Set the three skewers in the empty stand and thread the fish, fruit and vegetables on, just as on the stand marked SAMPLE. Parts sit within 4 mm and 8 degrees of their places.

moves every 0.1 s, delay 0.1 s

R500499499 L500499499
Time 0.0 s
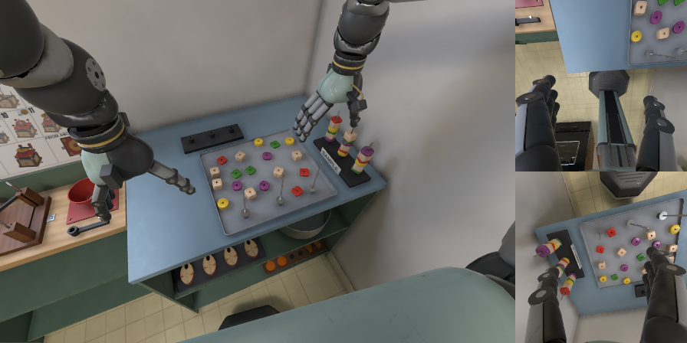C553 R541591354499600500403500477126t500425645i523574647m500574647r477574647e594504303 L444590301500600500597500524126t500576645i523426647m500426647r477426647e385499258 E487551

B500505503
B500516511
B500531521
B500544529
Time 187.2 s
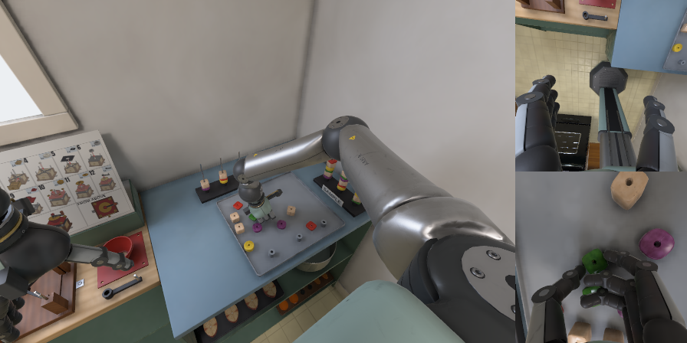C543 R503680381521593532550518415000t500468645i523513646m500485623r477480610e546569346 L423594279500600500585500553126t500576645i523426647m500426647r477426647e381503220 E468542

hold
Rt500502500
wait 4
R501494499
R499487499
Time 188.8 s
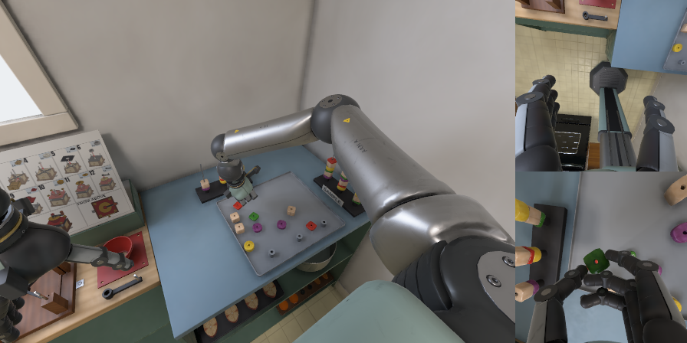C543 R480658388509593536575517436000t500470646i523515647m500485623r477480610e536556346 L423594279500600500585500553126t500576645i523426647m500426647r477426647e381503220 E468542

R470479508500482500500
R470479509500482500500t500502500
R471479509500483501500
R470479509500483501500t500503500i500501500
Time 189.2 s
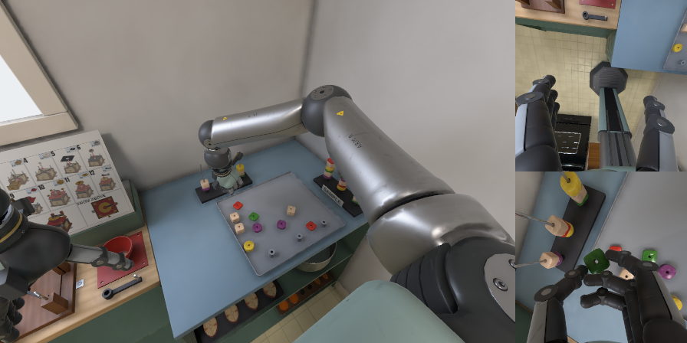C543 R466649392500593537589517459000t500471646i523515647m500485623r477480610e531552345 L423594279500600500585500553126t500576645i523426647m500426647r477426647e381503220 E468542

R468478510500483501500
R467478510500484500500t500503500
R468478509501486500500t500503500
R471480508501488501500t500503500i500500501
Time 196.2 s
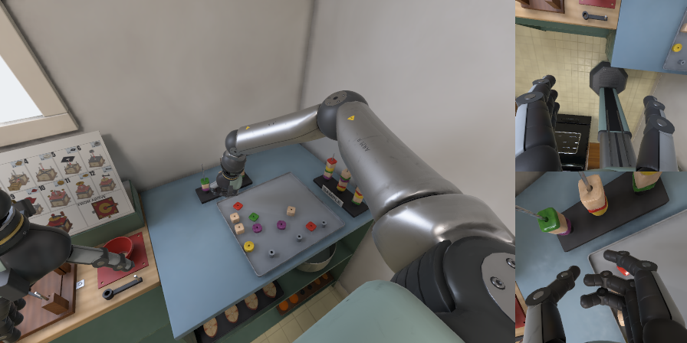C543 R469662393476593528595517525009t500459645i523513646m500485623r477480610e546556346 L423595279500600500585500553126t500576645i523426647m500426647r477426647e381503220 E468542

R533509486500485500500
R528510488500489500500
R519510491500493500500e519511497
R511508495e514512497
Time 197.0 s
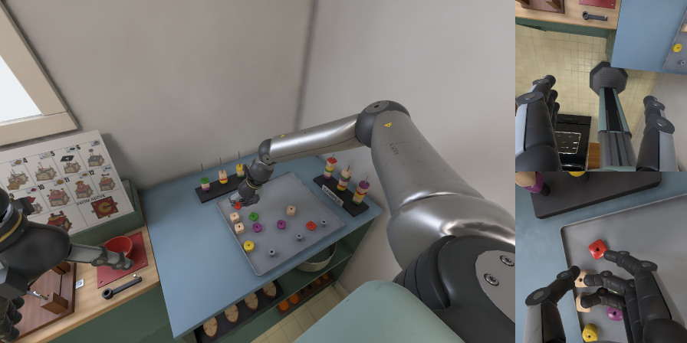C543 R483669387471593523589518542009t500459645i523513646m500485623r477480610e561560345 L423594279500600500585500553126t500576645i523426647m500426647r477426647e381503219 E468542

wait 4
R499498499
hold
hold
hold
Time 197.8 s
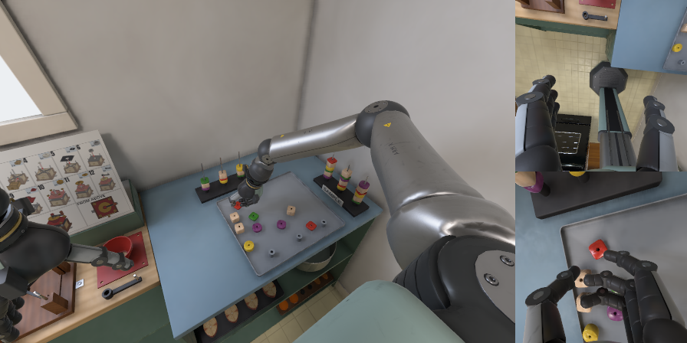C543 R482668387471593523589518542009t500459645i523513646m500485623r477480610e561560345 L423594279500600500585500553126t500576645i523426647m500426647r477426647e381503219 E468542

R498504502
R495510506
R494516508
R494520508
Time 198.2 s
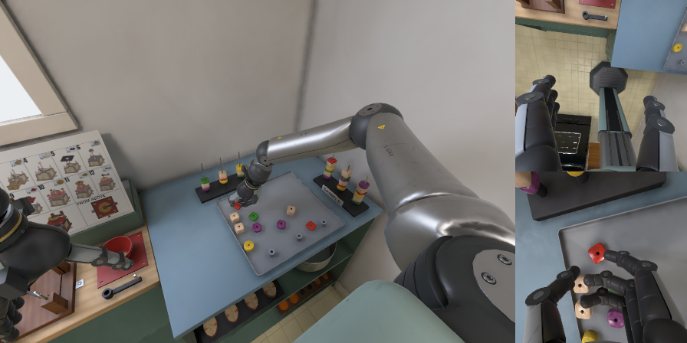C543 R480673390471593522589518542009t500459645i523513646m500485623r477480610e557563345 L423594279500600500585500553126t500576645i523426647m500426647r477426647e381503220 E468542

R496518504
R499514500
R501508499
R501504499
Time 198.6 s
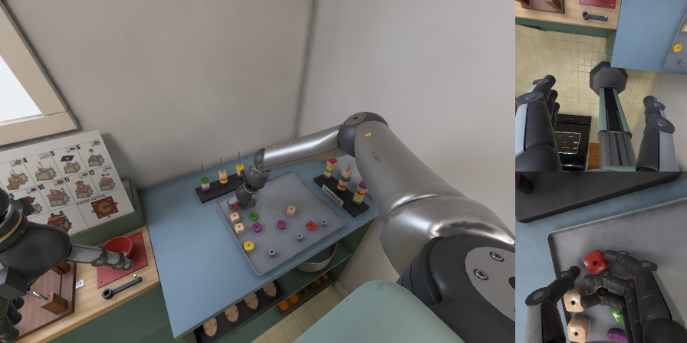C544 R480680391471593522589518542009t500459645i523513646m500485623r477480610e554567345 L423594279500600500585500553126t500576645i523426647m500426647r477426647e381503219 E468542

R500501499
hold
Ri500501501
Ri500502501
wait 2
R500501499
hold
Ri500503501
hold
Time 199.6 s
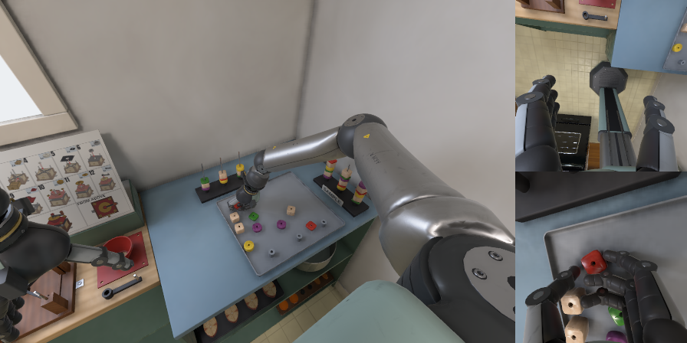C543 R479680392471593523589517542009t500459645i523512646m500485623r477480610e554568346 L423594279500600500585500553126t500576645i523426647m500426647r477426647e381503220 E468542

hold
Rt500506500
Ri500502501
hold
Rt500505501i500501501
Rt500505501
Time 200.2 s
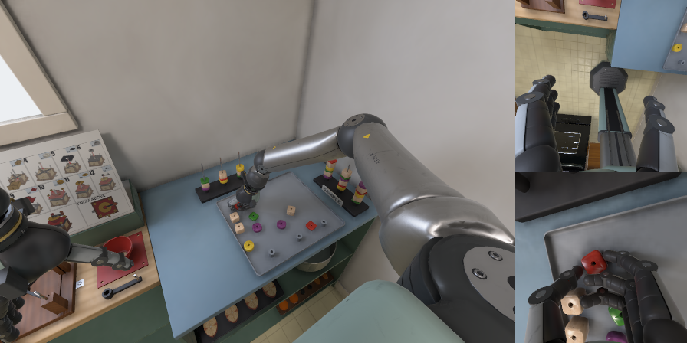C543 R479680392471593523589517542003t500464645i523512646m500485623r477480610e554568346 L423594279500600500585500553126t500576645i523426647m500426647r477426647e381503220 E468542

Rt500505500i500500501
Rt500506500
Rt500507500i500501501
hold
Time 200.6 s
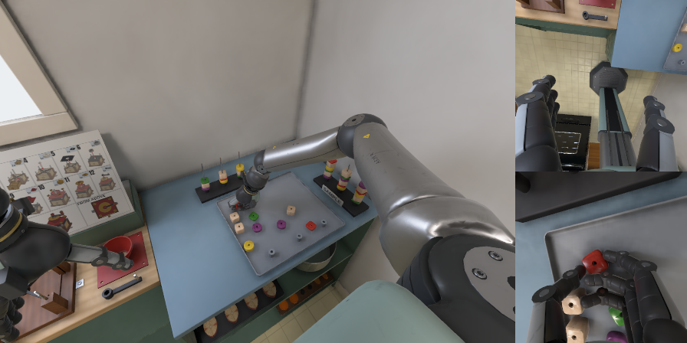C543 R479680392471593523589518542000t500469646i523512646m500485623r477480610e554568346 L423594279500600500585500553126t500576645i523426647m500426647r477426647e381503220 E468542

Rt500505499i500502501
hold
hold
R502495499
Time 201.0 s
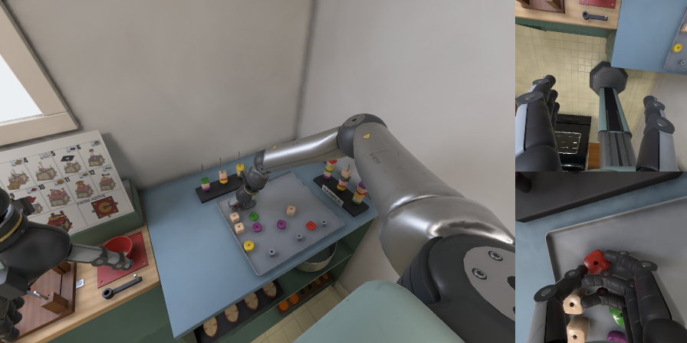C543 R479680392470593523589518543000t500471645i523513647m500485623r477480610e554568346 L423594279500600500585500553126t500576645i523426647m500426647r477426647e381503220 E468542

R501487501i500502501
R500475507500503500500
R499466512500506500500t500503500i500498499
R498461518500511500500t500504500i500497499
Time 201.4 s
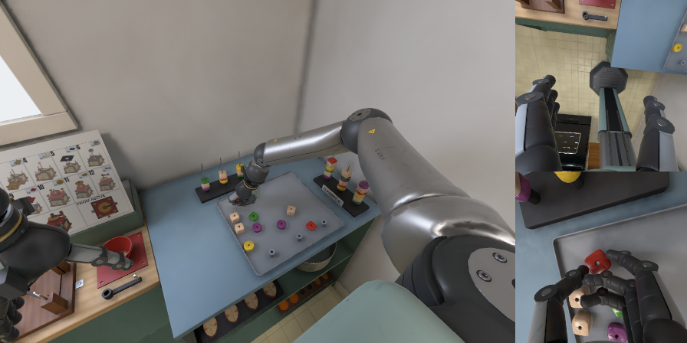C544 R480673394471593524590518540000t500472645i523516648m500485623r477480610e555564345 L423594279500600500585500553126t500576645i523426647m500426647r477426647e381503219 E468542

R498460522500515500500i500495498
R497462523500517499500t500504499
R497464523500518499500i500495498
R497466523501517499500
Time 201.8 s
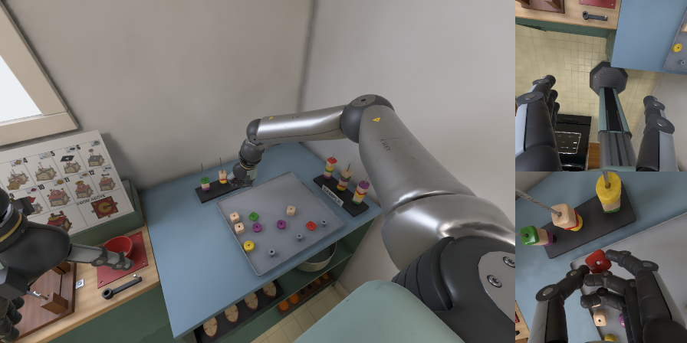C543 R478656404477593529597518518000t500473645i523515647m500485623r477480610e553558346 L423594279500600500585500553126t500576645i523426647m500426647r477426647e381503219 E468542

R497467522501517499500
R498467522500516500500
R498469520500514500500
R498475516500510500500
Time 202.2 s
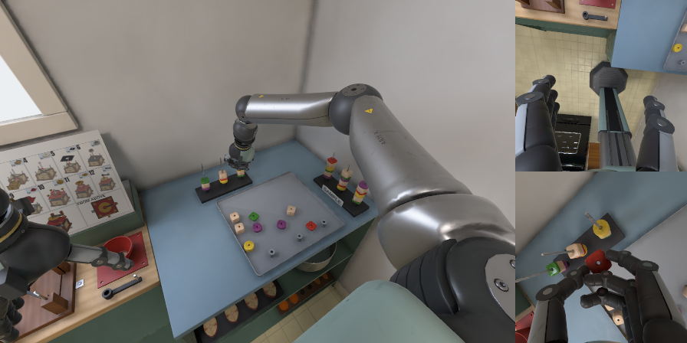C543 R478640415486593534598518491000t500474645i523515647m500485623r477480610e544551346 L423594279500600500585500553126t500576645i523426647m500426647r477426647e381503219 E468542

R499482511500506499500
R500488508501504499500
R500491505
R501493503501501500500
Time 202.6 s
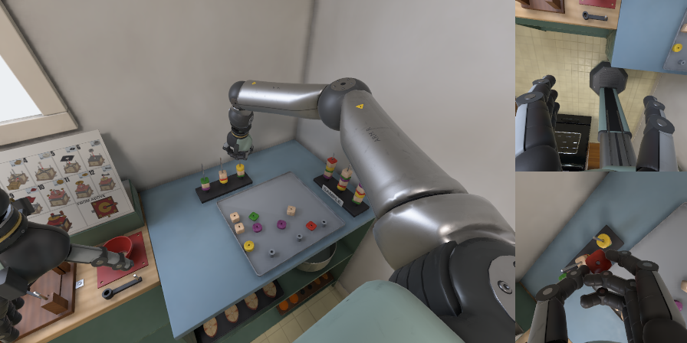C544 R477635419489593535597517485000t500474645i523515647m500485623r477480610e540549346 L423594279500600500585500553126t500576645i523426647m500426647r477426647e381503219 E468542

R501495501500501500500
R500497499
hold
R500499499
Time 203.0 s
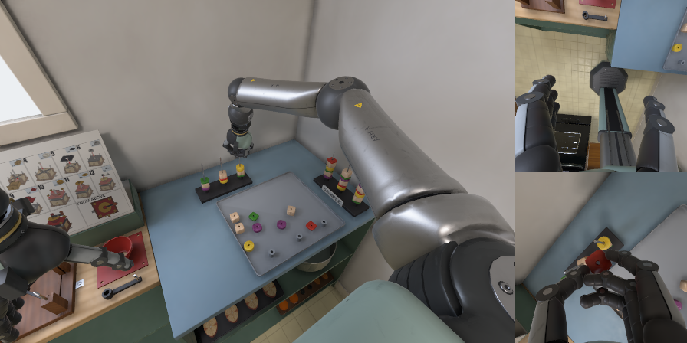C544 R477633420490593536597517484000t500474645i523515647m500485623r477480610e538549346 L423594279500600500585500553126t500576645i523426647m500426647r477426647e381503219 E468542

hold
hold
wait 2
R501499504
R501500511
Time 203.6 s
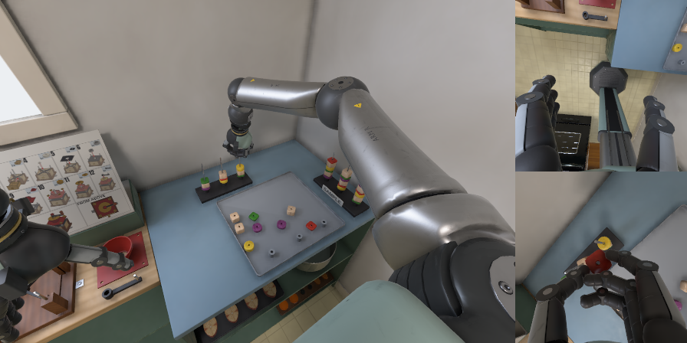C543 R477633421490593536597517484000t500474645i523515647m500485623r477480610e538549346 L423594279500600500585500553126t500576645i523426647m500426647r477426647e381503219 E468542

R500500515
R500499516
R500499512
R500500506
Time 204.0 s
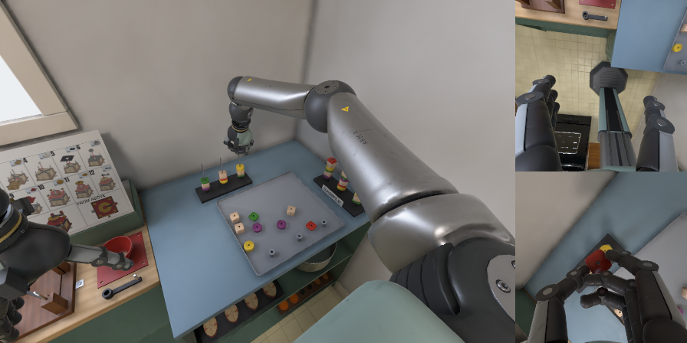C544 R477633428489593535597517484000t500474645i523515647m500485623r477480610e530551345 L423594279500600500585500553126t500576645i523426647m500426647r477426647e381503219 E468542

R501501501
R501503499
R501505498
R501505498
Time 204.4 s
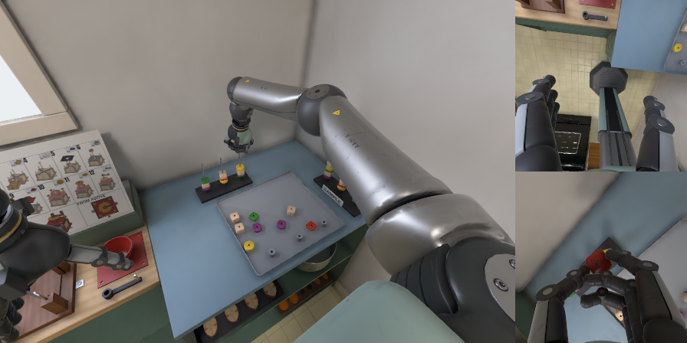C543 R477635429490593536597517484000t500474645i523515647m500485623r477480610e529553345 L424594279500600500585500553126t500576645i523426647m500426647r477426647e381503219 E468542

R501505498
R501507498
R501514498
R501521498
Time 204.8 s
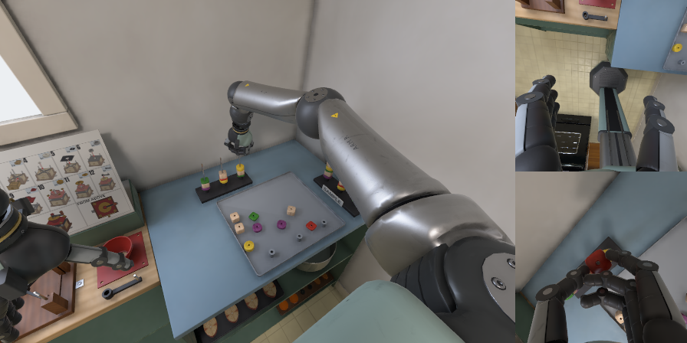C544 R477638429489593536597517484000t500474645i523515647m500485623r477480610e528555345 L423594279500600500585500553126t500576645i523426647m500426647r477426647e381503219 E468542

R501527498
R500530498
R502527498
R504521497
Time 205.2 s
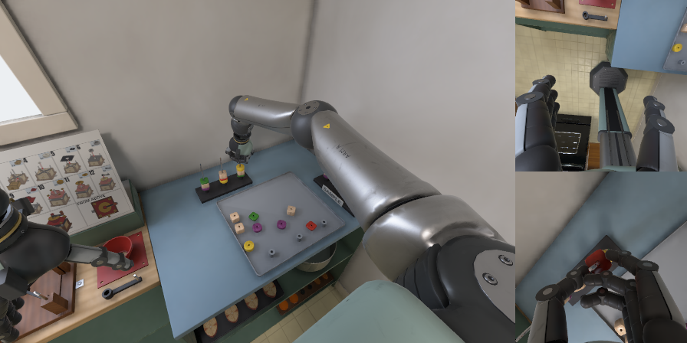C544 R477649429490593535597517484000t500474645i523515647m500485623r477480610e526561344 L423594279500600500585500553126t500576645i523426647m500426647r477426647e381503219 E468542

R503513497
R503507497
R502502498
hold
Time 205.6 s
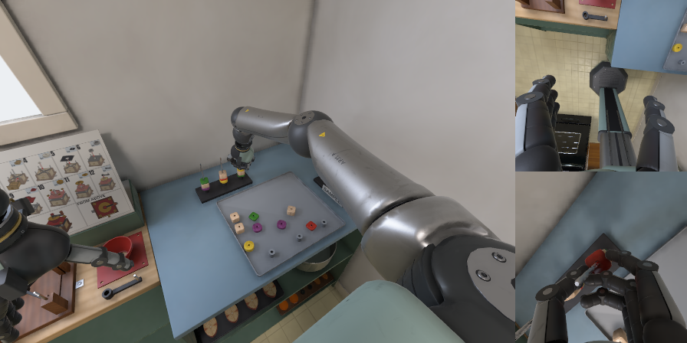C544 R478656429489593536597517484000t500474645i523515647m500485623r477480610e526565344 L424594279500600500585500553126t500576645i523426647m500426647r477426647e381503219 E468542

hold
hold
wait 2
R502498497
hold
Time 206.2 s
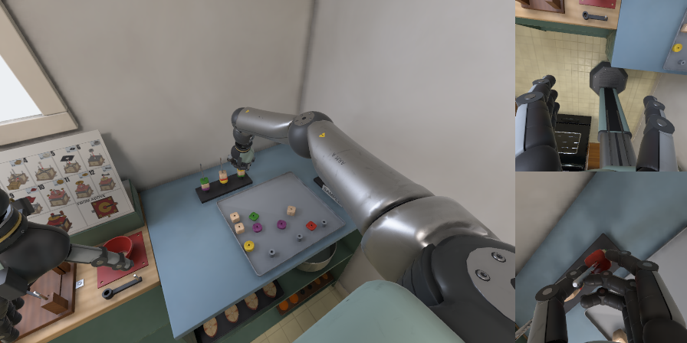C544 R478657429489593536597517484000t500473645i523515647m500485623r477480610e526565344 L424594279500600500585500553126t500576645i523426647m500426647r477426647e381503219 E468542

hold
R502499498i500499500
Ri500499500
Rt500494500
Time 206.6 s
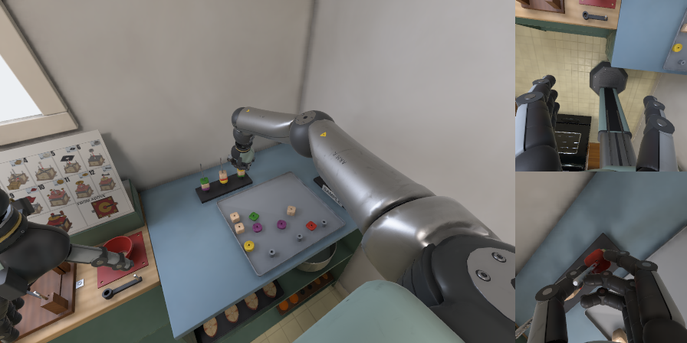C543 R479656429489593536597517484000t500473645i523513646m500485623r477480610e527565344 L424594279500600500585500553126t500576645i523426647m500426647r477426647e381503219 E468542

Rt500491501
Rt500491501i500500501
Rt500491501
Rt500493500i500501500
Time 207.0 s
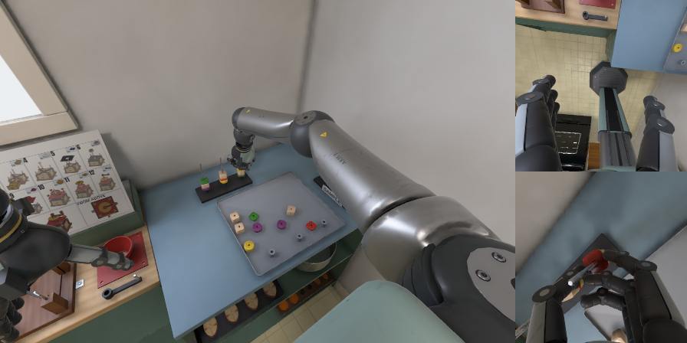C544 R479657429490593536597517484002t500465646i523513647m500485623r477480610e527565344 L423594279500600500585500553126t500576645i523426647m500426647r477426647e381503219 E468542

hold
Rt500496499
Rt500496499
hold
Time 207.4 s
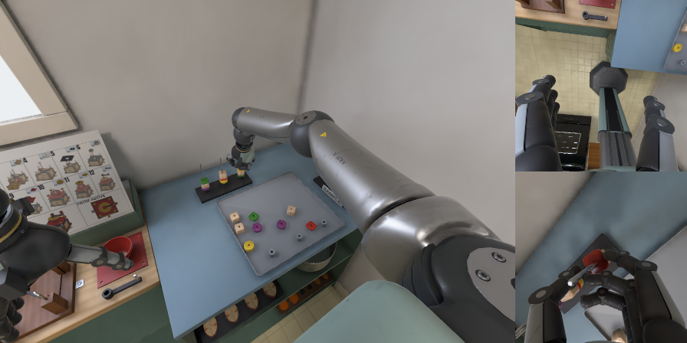C544 R479657429490593536597517484007t500460646i523513647m500485623r477480610e527565344 L424594279500600500585500553126t500576645i523426647m500426647r477426647e381503219 E468542

hold
hold
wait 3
R500499497
hold
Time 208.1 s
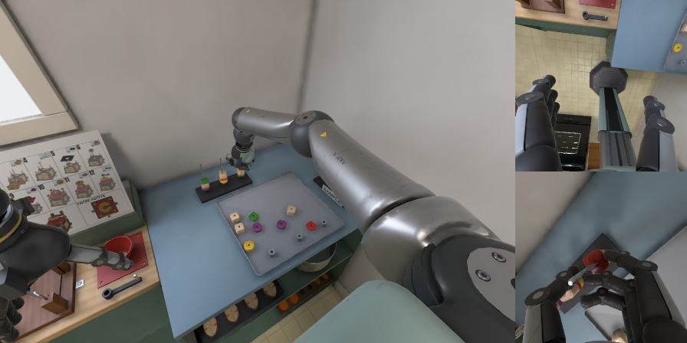C544 R479657429490593536597517484010t500457645i523513647m500485623r477480610e527565344 L424594279500600500585500553126t500576645i523426647m500426647r477426647e381503219 E468542

hold
hold
hold
hold
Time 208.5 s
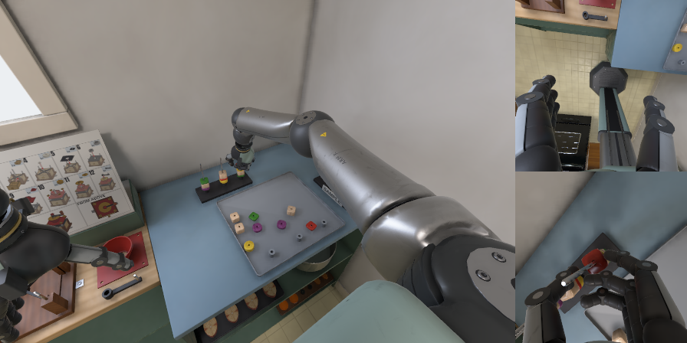C544 R478657429490593536597517484010t500457645i523513647m500485623r477480610e527565344 L424594279500600500585500553126t500576645i523426647m500426647r477426647e381503219 E468542

hold
R504497492
R508495485
R514492475
R519491465
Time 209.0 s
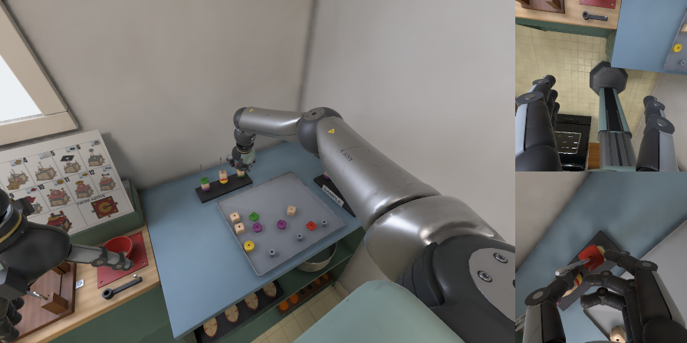C544 R481656425490593536597517484010t500457645i523513647m500485623r477480610e538561346 L424594279501600500585500553126t500576645i523426647m500426647r477426647e381503219 E468542

R523493459e547486501
R527498454e546490498
R528502453e544496495
R528505454e541499493
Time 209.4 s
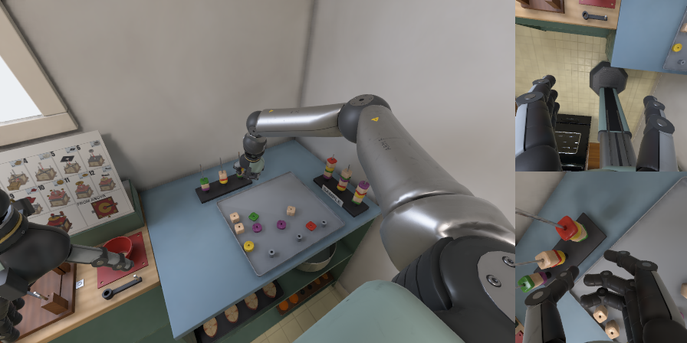C543 R490655409490593536597517484011t500457645i523513647m500485623r477480610e555557346 L423594279500600500585500553126t500576645i523426647m500426647r477426647e381503219 E468542

R529507454e538501491
R529508455e536503490
R530509454e535504489
R529508455500500500500e532503486
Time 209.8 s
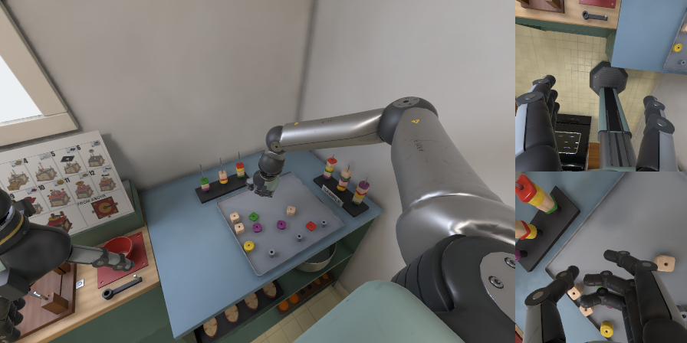C543 R503658389490593536597517484011t500457645i523513647m500485623r477480610e574557341 L423594279500600500585500553126t500576645i523426647m500426647r477426647e381503220 E468542

R528510456
R528511457
R523510465
R518509472
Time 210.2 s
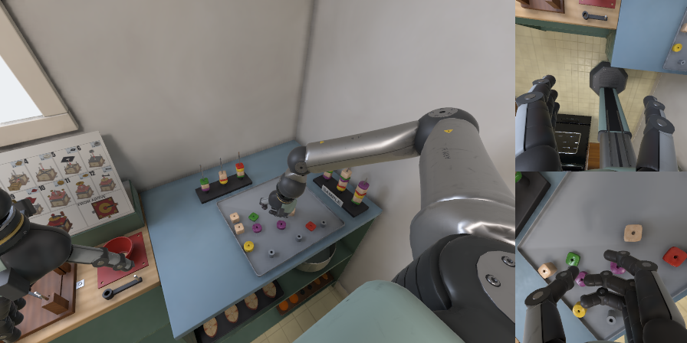C543 R515663370489593536597517484011t500457645i523513647m500485623r477480610e588560335 L423595279500600500585500553126t500576645i523426647m500426647r477426647e380503220 E468542

R512508480
R507507488
R503506494
R500504498
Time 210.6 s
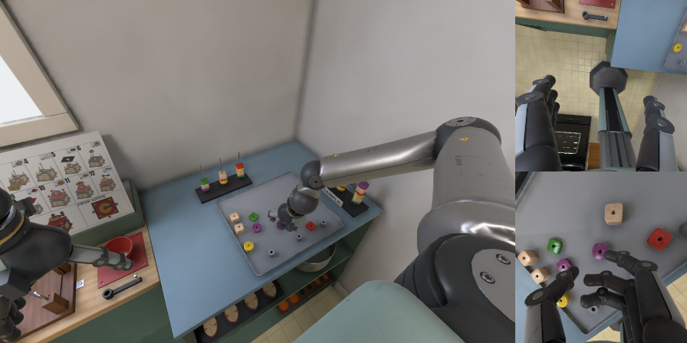C543 R521668361490593536597517484011t500457645i523513647m500485623r477480610e594562331 L423595279500600500585500553126t500576645i523426647m500426647r477426647e380503220 E468542

hold
R500500499
hold
hold
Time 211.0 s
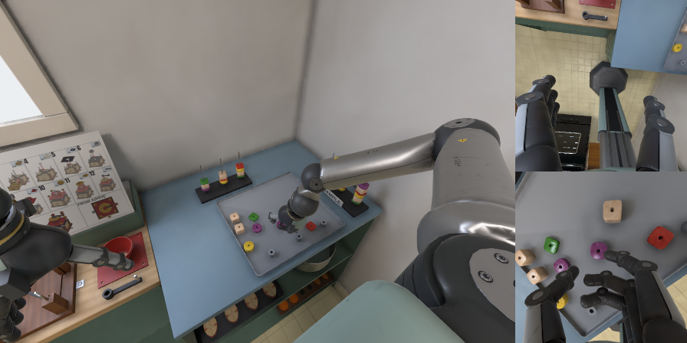C543 R521669361489593536597517484011t500457645i523513647m500485623r477480610e594562331 L423595279500600500585500553126t500576645i523426647m500426647r477426647e380503220 E468542

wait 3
R499499499
hold
hold
R500499499
hold
R500500500
R501504503
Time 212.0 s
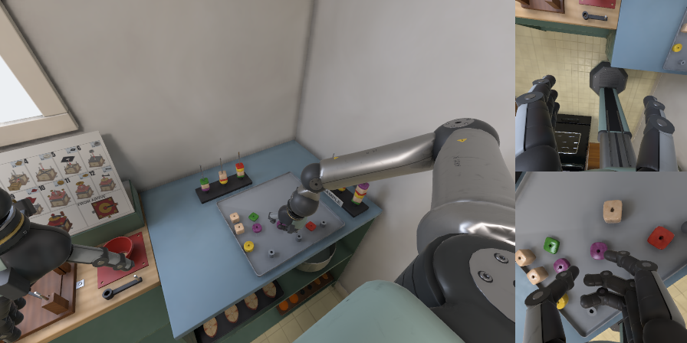C543 R521669361489593536597517484011t500457645i523513647m500485623r477480610e594562331 L423595279500600500585500553126t500576645i523426647m500426647r477426647e380503220 E468542

R501509506
R501515507
R502520508
R501518504e492505505
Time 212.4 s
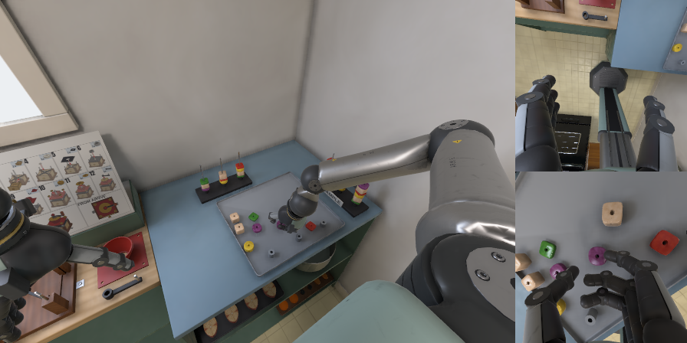C543 R522674365490593535597517484011t500457645i523513647m500485623r477480610e592565332 L423595279500600500585500553126t500576645i523426647m500426647r477426647e380503220 E468542

R501513500e493503504
R500508499
R500504498
hold
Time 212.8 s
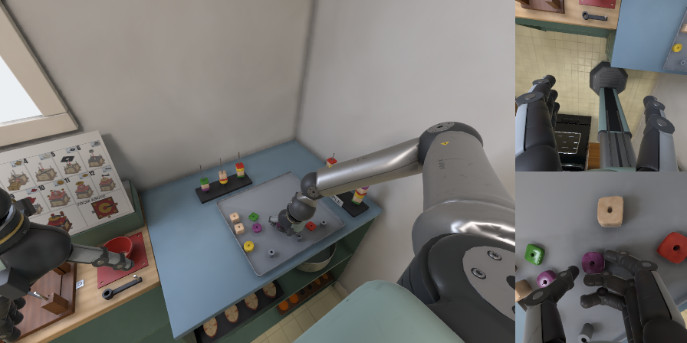C543 R522680366490593536597517484011t500457645i523513647m500485623r477480610e590566333 L423594279500600500585500553126t500576645i523426647m500426647r477426647e380503220 E468542

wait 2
Rt500507500
hold
R500499499
Rt500505500
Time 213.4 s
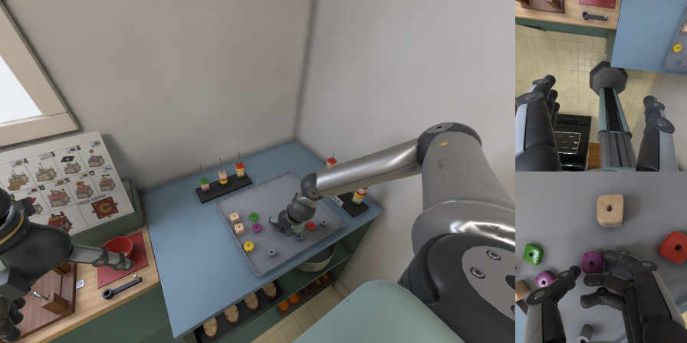C543 R522680366489593536597517484007t500461645i523513647m500485623r477480610e590566333 L423594279500600500585500553126t500576645i523426647m500426647r477426647e380503220 E468542

Rt500505500
Rt500505500
Rt500505500
Rt500505500i500499500
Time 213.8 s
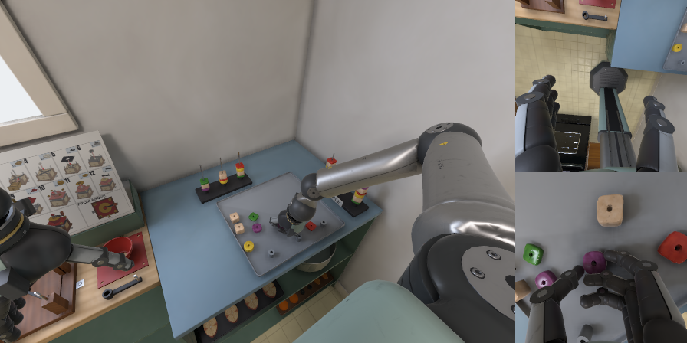C543 R522680366489593536597517484001t500466645i523514647m500485623r477480610e590566333 L423594279500600500585500553126t500576645i523426647m500426647r477426647e380503220 E468542

Rt500505500i500498500
Ri500497499
Ri500496499
hold
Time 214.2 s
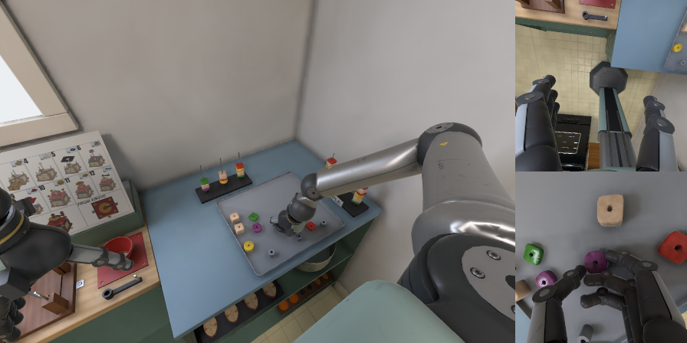C543 R522680366489593536597517484000t500468646i523514647m500485623r477480610e590566333 L423594279500600500585500553126t500576645i523426647m500426647r477426647e380503220 E468542

R500499499
R499494499
R498487500
R492480505
R484476510
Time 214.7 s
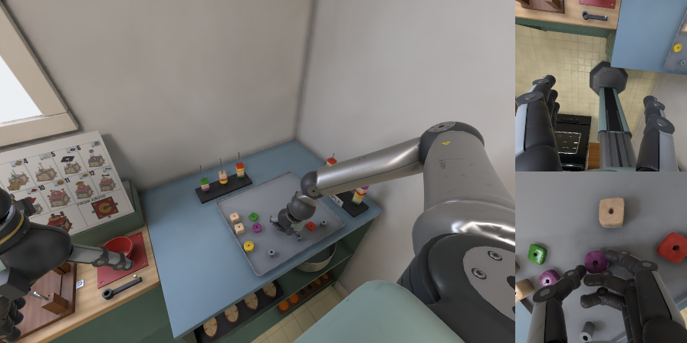C543 R522676366489593536597517484000t500469646i523514647m500485623r477480610e591564333 L423594279500600500585500553126t500576645i523426647m500426647r477426647e380503220 E468542

R474474516
R467473521
R463473524e466489518
R463475525e464489517
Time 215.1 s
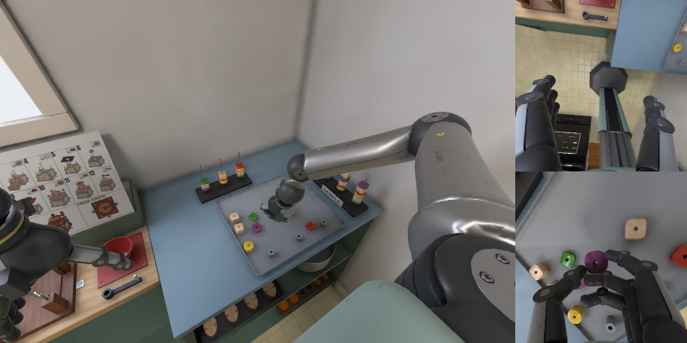C543 R509665374489593536597518484000t500469646i523515647m500485623r477480610e580560339 L423594279500600500585500553126t500576645i523426647m500426647r477426647e380503220 E468542

R464476525e463489515
R463476525
R463477524
R463477524
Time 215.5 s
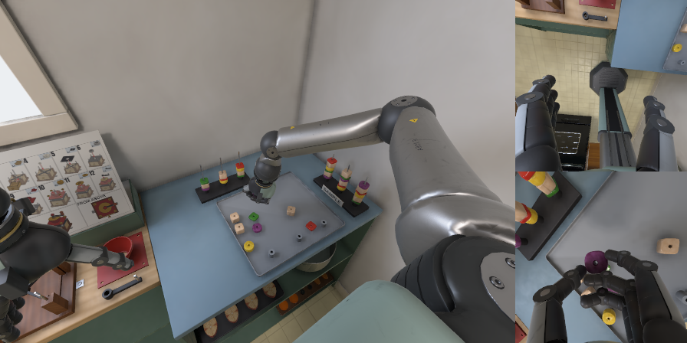C543 R493655386489593536597517484000t500469646i523515647m500485623r477480610e564556344 L423594279500600500585500553126t500576645i523426647m500426647r477426647e381503220 E468542

R463476525
R463476525
R463476525
R465477524
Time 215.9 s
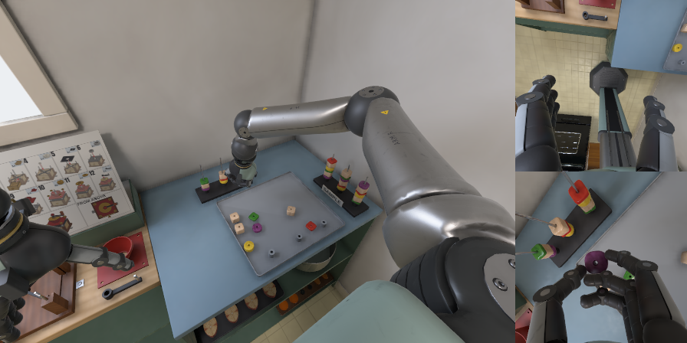C543 R479646396489593536597517484000t500469646i523515647m500485623r477480610e552553346 L423594279500600500585500553126t500576645i523426647m500426647r477426647e381503220 E468542

R468479521
R473482517
R480487513
R487491509
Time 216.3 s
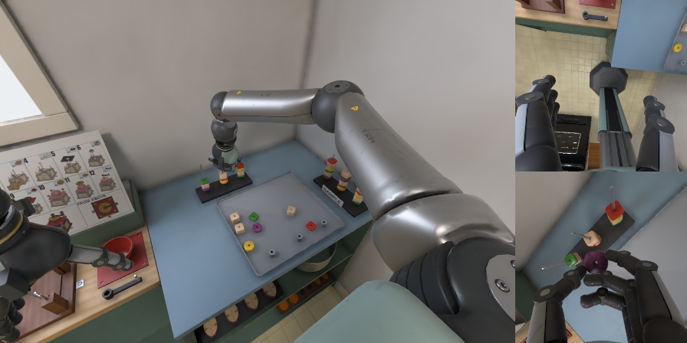C544 R464636407490593536597517484000t500469646i523515647m500485623r477480610e532550345 L424594279500600500585500553126t500576645i523426647m500426647r477426647e381503219 E468542

R492493506
R494495504
R496496502
R498497501
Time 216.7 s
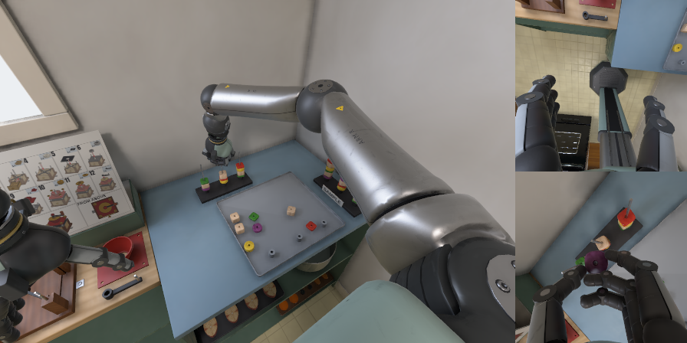C543 R460634410490593536597517484000t500469646i523515647m500485623r477480610e528550344 L424594279500600500585500553126t500576645i523426647m500426647r477426647e381503219 E468542

hold
hold
hold
hold
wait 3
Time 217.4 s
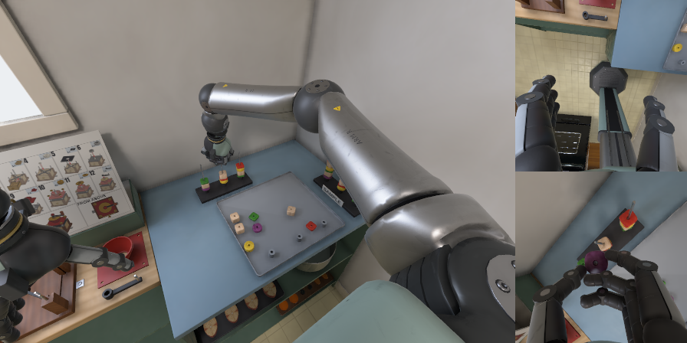C543 R459633410489593536597517484000t500469646i523515647m500485623r477480610e527550344 L424594279500600500585500553126t500576645i523426647m500426647r477426647e381503219 E468542

R501499498
hold
R501499498
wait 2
R501499505
R502499511
R502500514
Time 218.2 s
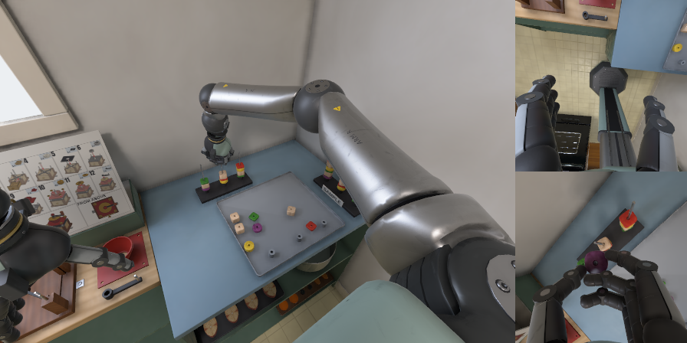C543 R459633412489593536597517484000t500469646i523515647m500485623r477480610e526550344 L423594279500600500585500553126t500576645i523426647m500426647r477426647e381503220 E468542

R502500515
R501499511
R501499506
R501502501
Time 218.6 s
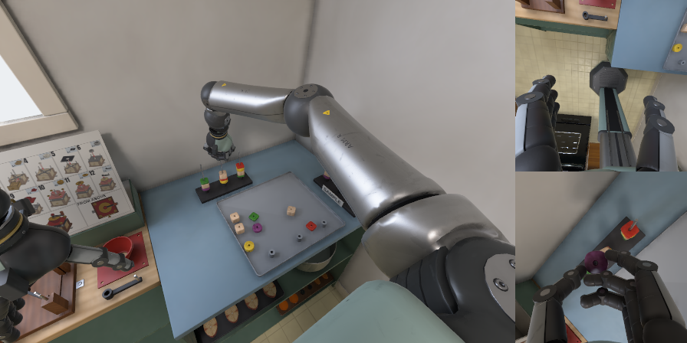C544 R460634418489593536597517484000t500469646i523515647m500485623r477480610e522552343 L424594279500600500585500553126t500576645i523426647m500426647r477426647e381503219 E468542

R502504499
R502505499
R501505499
R500505498
